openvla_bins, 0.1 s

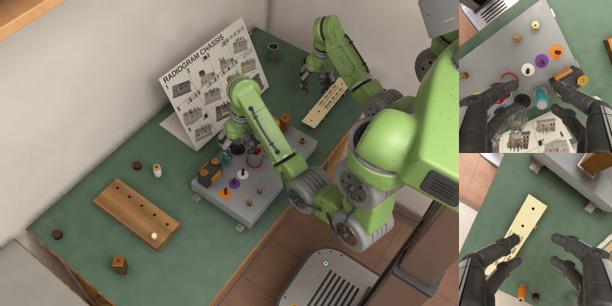R 303 -238 1650, -1 59 81, -100 -4 2, 42, tips 18 -29 146, 18 29 147, -18 29 146, -18 -29 147. L 26 -14 1420, -4 58 81, -95 24 -22, 46, tips 19 31 147, 18 -31 147, -18 -31 147, -18 31 147. Base. Camera 1341, 1 -59 -81

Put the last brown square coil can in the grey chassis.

128 128 128 128 128 128 84 128 128 128 128 128 128 128 128 128 128 128 128 114 140 123 129 119 119 94 128 128 128 128 128 128 128 128 128 128 128 128 128 128 128
